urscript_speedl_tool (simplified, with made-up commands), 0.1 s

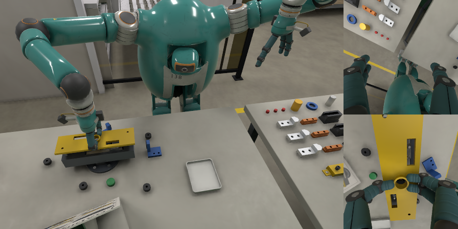R -246 585 463, -1 100 5, -18 -5 98, 22, tips 0 -20 128, 12 18 131, -12 18 131. L 369 396 702, 0 100 -1, -81 -1 -59, 126, tips 0 75 145, 12 -74 147, -12 -74 147. Base. Camera 1548, 1 70 71, 100 -2 0

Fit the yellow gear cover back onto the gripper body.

right: speedl(in_tool([-0.010, -0.003, 0.019, 0.00, 0.00, 0.00]), a=5)
right: rq_move(241)
right: set_thumb([0.000, 0.000, 0.000])
right: set_index([0.000, 0.000, 0.000])
right: set_middle([0.000, 0.000, 0.000])
left: speedl(in_tool([0.000, 0.000, 0.000, 0.00, 0.00, 0.00]), a=5)
left: rq_move(0)
left: set_thumb([0.000, 0.000, 0.000])
left: set_index([0.000, 0.000, 0.000])
left: set_middle([0.000, 0.000, 0.000])
set_base([0.000, 0.000, 0.00])
